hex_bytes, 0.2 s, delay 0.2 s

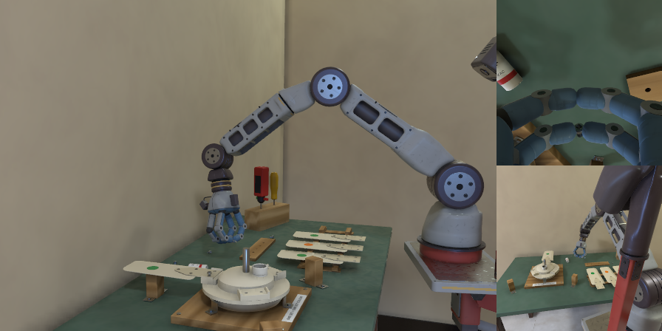R -56 402 1369, 13 95 -28, 64 14 76, 0, tips 18 -8 130, 18 5 130, -18 10 131, -18 -11 130. Base. Camera 1264, 0 13 99, 100 0 0

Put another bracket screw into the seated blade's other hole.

78963483B96776A3D7FFF800800800800800800800800800800800800800800800
